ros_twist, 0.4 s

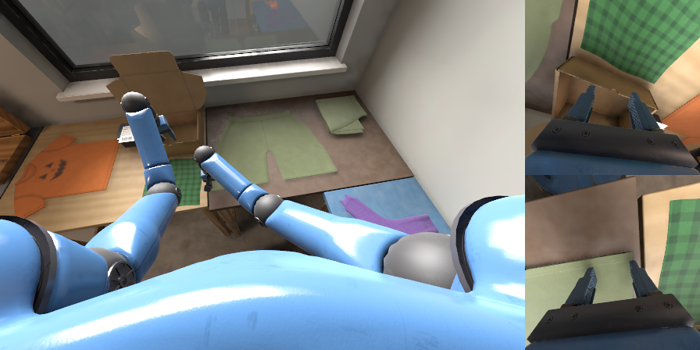R 486 193 14, 0 0 -100, -14 99 0, 60. L 639 406 163, 20 8 -98, -39 92 0, 60. Base. Camera 96 -3 762, 50 -2 -87, -4 -100 0

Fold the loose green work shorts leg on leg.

right_twist: {linear: {x: 0.001, y: 0.001, z: 0.010}, angular: {x: 0.00, y: 0.00, z: 0.00}}
right_gripper: {position: 0.060}
left_twist: {linear: {x: 0.000, y: 0.000, z: 0.000}, angular: {x: 0.00, y: 0.00, z: 0.00}}
left_gripper: {position: 0.060}
cmd_vel: {linear: {x: 0.000, y: 0.000}, angular: {z: 0.000}}
